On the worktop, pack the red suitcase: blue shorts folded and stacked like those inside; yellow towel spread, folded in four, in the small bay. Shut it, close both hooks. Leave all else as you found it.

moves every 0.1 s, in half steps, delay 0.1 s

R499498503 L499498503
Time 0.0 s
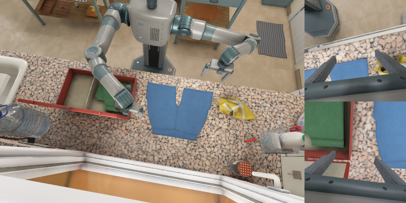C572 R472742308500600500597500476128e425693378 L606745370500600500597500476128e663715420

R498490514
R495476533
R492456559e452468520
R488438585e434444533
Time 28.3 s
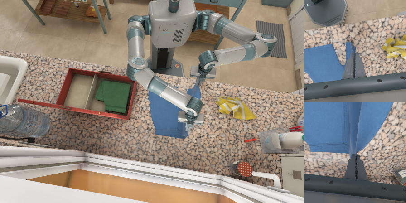C572 R557742284510597477598486483003e484680352 L574730352511599498598489483003e648673383

R424488513498500492500 L378484521498498496500
R423494514498498492500 L377496519497498495500
R423500515500498491500 L378506521
R425508515500500491500 L380516522499500494500
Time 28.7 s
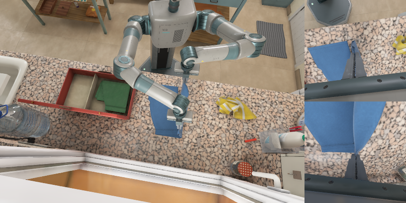C572 R542741286515596476597481484003e463678354 L550728356515599498598485484003e623665376

R429516513498500492500 L384526520e382498477
R433522513498500492500 L390538520497500495500e383506481
R435528512499500494500 L396546519497500495500e389514483
R441534512499500494500 L405554518497500495500e395526482
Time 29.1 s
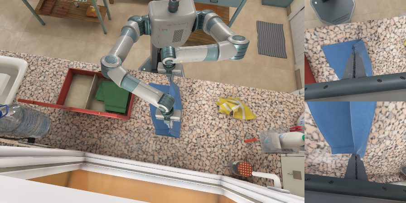C572 R531744288519595475596476484003e452680355 L533733359518598497597482484003e607665373

R446538512499500494500 L411562517498500496500e400532484
R452544511498500492500 L423570515498500496500
R459548510498500492500 L433576513498500496500
R467552509500500491500 L443582511497500495500
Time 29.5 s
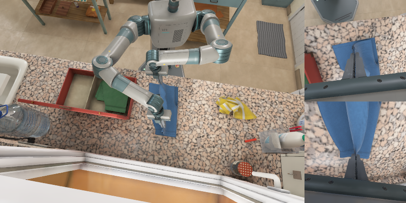C572 R521752290524594475595471485003e437687358 L516746361521598497596478484003e586671370

R474552505498500492500e463538506 L454586510
R482550504499498494500e473534504 L468580508498500496500
R488544503499500494500e479528503 L481572507498500496500e466554487
R495534504 L491556504e477546489
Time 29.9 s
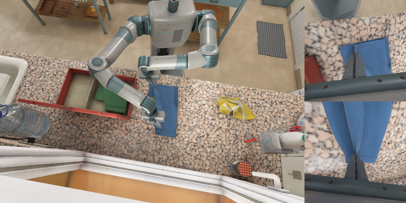C572 R517760290528593475593468485003e432691360 L509758362524597496596476485003e578677369

R497526503498500496500 L497542503499500498500e484540490
R501514502 L499522503
hold
L502502504
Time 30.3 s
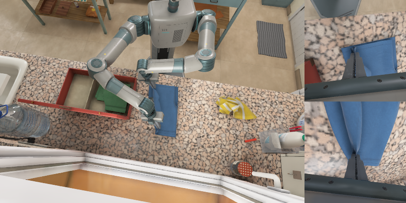C572 R516765290530592474593466485003e429694360 L508766362525597496595474485003e575684367

hold
hold
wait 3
R505498502 L503498503
R509498500 L505500502
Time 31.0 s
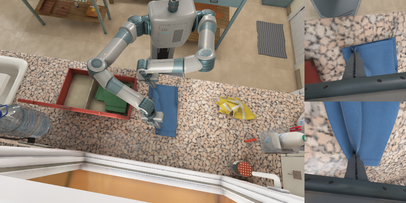C572 R516765290530592474593466485003e429694360 L508766363525597496595475485003e575684367

hold
hold
hold
hold
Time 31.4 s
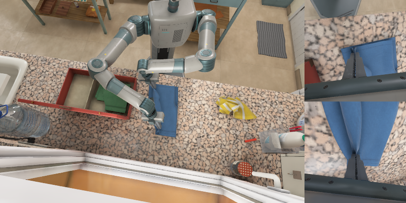C572 R517765290530592474593466485003e430694360 L509766362525597496595474485003e575684367

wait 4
R501498502499500498500 L503498503499500498500
R501496502499500487500 L502498504499500494500
R503496501495500476500 L501498502499500487500
R501494502495500465500 L501498502497500484500
R499494503495500465523 L501496502497500484523
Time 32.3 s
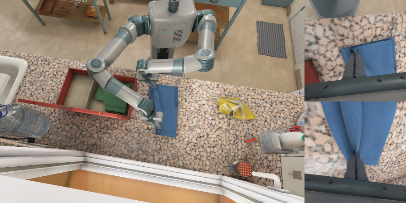C572 R517765290537589473590458486003e424698362 L509766363529595495594470485003e571684368

R501494502495500474500
L503496503499500494500
L505498502499500498500
hold
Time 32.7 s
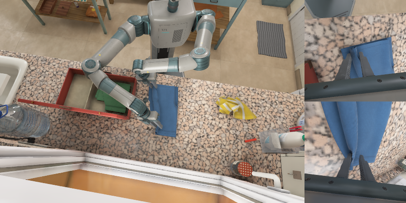C572 R517765290549582471583445487026e419703365 L509766363535593495592464485026e568684369

hold
hold
hold
hold
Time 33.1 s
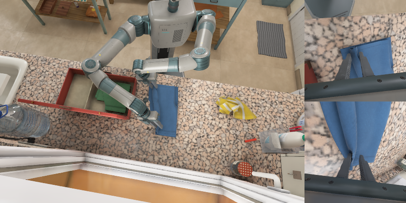C572 R517764290550582471583445487026e419703365 L509766362535593494592464485026e568684369

hold
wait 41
Le502516495
Le504532489
Le504546485
